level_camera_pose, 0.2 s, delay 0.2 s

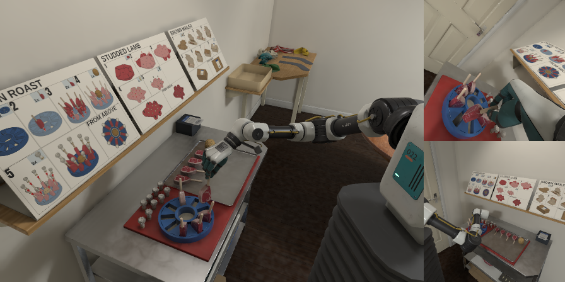R 11 686 820, -35 93 -9, -67 -32 -67, 0, tips 16 37 124, 16 57 126, 7 44 67, -10 42 60, -22 40 54. Base. Camera 884, 2 54 84, 100 -3 0
R503672455465593491433468433000t500500500i500500500m500500500r500500500l500500500 B500500500

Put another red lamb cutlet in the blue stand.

R503672453465593491431468436000t501505498i501494498r501500500l500501500
